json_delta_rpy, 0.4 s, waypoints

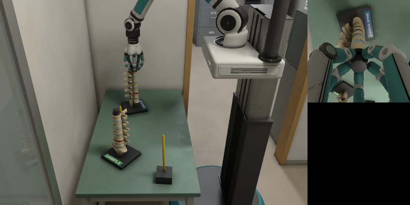R 520 -260 1015, 0 0 -100, -69 73 0, 29, tips 0 -22 146, 21 -7 147, 13 18 147, -13 18 147, -22 -7 146. Base. Camera 396 1250 1679, 1 -86 -51, -100 -1 0

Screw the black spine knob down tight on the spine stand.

{"arm": {"position": {"x": 0.1, "y": -0.3, "z": -0.1}, "grip": 0.05, "thumb": {"thumb_x": 0.0, "thumb_y": 4.4, "thumb_z": -0.4}, "index": {"index_x": -4.9, "index_y": 2.0, "index_z": 0.0}, "middle": {"middle_x": -2.3, "middle_y": -3.7, "middle_z": -0.5}, "ring": {"ring_x": 2.6, "ring_y": -4.2, "ring_z": -0.7}, "little": {"little_x": 4.1, "little_y": 1.0, "little_z": -0.7}}, "base": {"forward": -0.2, "left": -0.2, "turn_left": 0.0}}
